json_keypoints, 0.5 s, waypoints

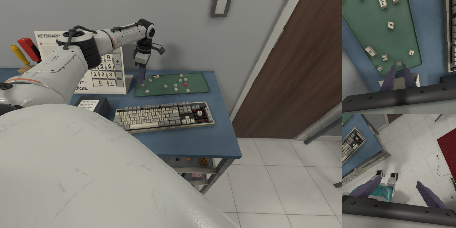R 315 -200 1265, 0 0 -100, 0 -100 0, 128. L 503 598 897, -13 19 -97, -82 -58 0, 25. Base. Head 41 49. Camera 129 51 1336, 50 44 -75, 66 -75 0
{"right": {"points": [314.5, -200.1, 1385.1, 314.5, -126.1, 1265.2, 314.5, -274.1, 1265.1]}, "left": {"points": [519.4, 575.7, 1013.5, 485.1, 585.1, 896.7, 521.8, 610.9, 896.6]}, "base": [0.0, 0.0, 0.000], "head": [0.720, 0.850]}

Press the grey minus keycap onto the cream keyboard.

{"right": {"points": [314.4, -200.0, 1385.1, 314.4, -126.0, 1265.1, 314.4, -274.0, 1265.1]}, "left": {"points": [520.1, 575.6, 991.1, 485.9, 585.1, 874.3, 522.6, 610.9, 874.3]}, "base": [0.2, -0.1, 0.000]}
